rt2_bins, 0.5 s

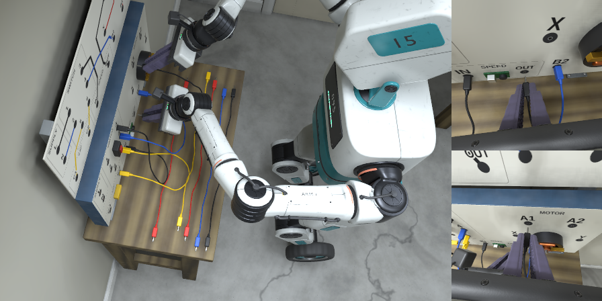R 608 -146 273, 67 1 -75, -18 -97 -17, 12. L 621 -79 95, 54 -24 -81, -17 -97 17, 12. Camera 503 537 1464, -7 -35 -93, -100 1 7

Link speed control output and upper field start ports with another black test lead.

0 145 125 129 128 128 130 255 146 125 128 128 128 126 255
